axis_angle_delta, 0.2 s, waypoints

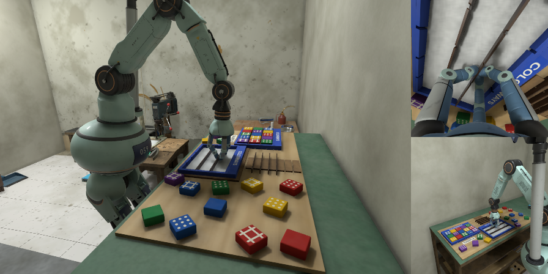R 416 -32 30, -7 -4 -100, 100 -5 -7, 0, tips 0 -10 145, 3 3 144, -7 3 144. Base. Camera 597 -852 366, -27 92 -29, 96 26 -5

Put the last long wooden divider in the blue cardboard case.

position: 0.0 0.0 -0.2; gripper: 2.5; thumb: 0.0 2.2 -1.5; index: -2.6 -1.6 -2.4; middle: 2.6 -1.5 -2.3
base: 0.0 0.0 0.0
